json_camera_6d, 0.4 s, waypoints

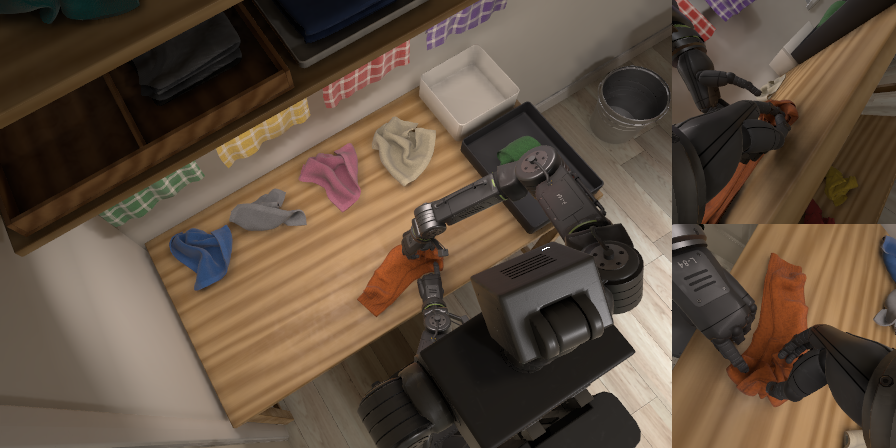R 244 76 1485, 52 21 83, -82 38 42, 37, tips 13 15 104, 18 63 106, 3 66 106, -11 64 102, -23 65 92. L 274 166 1514, 7 -1 100, 8 100 0, 0, tips 28 -66 80, 25 -92 102, 5 -33 54, -8 -31 50, -18 -31 46. Base. Camera 2288, -10 -36 -93
{"right": {"position": [0.244, 0.076, 1.485], "rotation": [0.229, 0.899, -0.373, -0.824, 0.383, 0.417], "gripper": 0.037, "thumb": [0.013, 0.015, 0.104], "index": [0.018, 0.063, 0.106], "middle": [0.003, 0.066, 0.106], "ring": [-0.011, 0.064, 0.102], "little": [-0.023, 0.065, 0.092]}, "left": {"position": [0.274, 0.166, 1.514], "rotation": [0.994, -0.079, -0.071, 0.080, 0.997, 0.003], "gripper": 0.000, "thumb": [0.028, -0.066, 0.080], "index": [0.025, -0.092, 0.102], "middle": [0.005, -0.033, 0.054], "ring": [-0.008, -0.031, 0.050], "little": [-0.018, -0.031, 0.046]}, "base": [0.000, 0.000, 0.000]}

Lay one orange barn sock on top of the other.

{"right": {"position": [0.263, 0.061, 1.473], "rotation": [0.238, 0.894, -0.379, -0.942, 0.308, 0.135], "gripper": 0.036, "thumb": [0.013, 0.015, 0.104], "index": [0.018, 0.064, 0.106], "middle": [0.003, 0.064, 0.105], "ring": [-0.011, 0.064, 0.102], "little": [-0.023, 0.065, 0.092]}, "left": {"position": [0.274, 0.166, 1.513], "rotation": [0.994, -0.079, -0.070, 0.079, 0.997, 0.002], "gripper": 0.000, "thumb": [0.028, -0.066, 0.080], "index": [0.024, -0.091, 0.102], "middle": [0.005, -0.033, 0.054], "ring": [-0.008, -0.031, 0.049], "little": [-0.018, -0.031, 0.047]}, "base": [0.000, -0.001, 0.000]}
